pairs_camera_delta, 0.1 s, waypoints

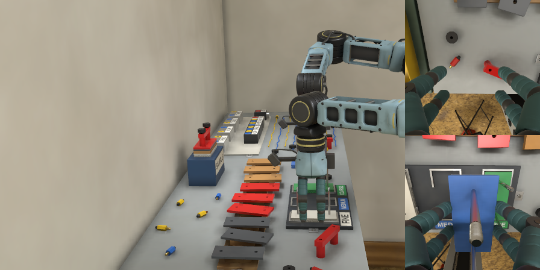R 312 74 1624, 7 97 25, 17 -26 95, 50, tips 19 -32 131, 19 35 131, -19 34 131, -19 -32 131. L 238 159 1234, 7 97 24, 19 -25 95, 65, tips 19 40 131, 19 -41 131, -19 -41 131, -19 40 131. Base. Camera 596, -6 -97 -24

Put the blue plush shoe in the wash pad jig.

R: position x=-3 y=+63 z=-41 rotation rx=-1.0 ry=-3.6 rz=-0.4 grip=-15 thumb thumb_x=+0 thumb_y=+13 thumb_z=-3 index index_x=+0 index_y=-21 index_z=-4 middle middle_x=+0 middle_y=-21 middle_z=-4 ring ring_x=+0 ring_y=+19 ring_z=-4 | L: position x=+0 y=+0 z=+1 thumb thumb_x=+0 thumb_y=+0 thumb_z=+0 index index_x=+0 index_y=+0 index_z=+0 middle middle_x=+0 middle_y=-1 middle_z=+0 ring ring_x=+0 ring_y=+1 ring_z=+0 | base forward=+0 left=+0 turn_left=+0.0
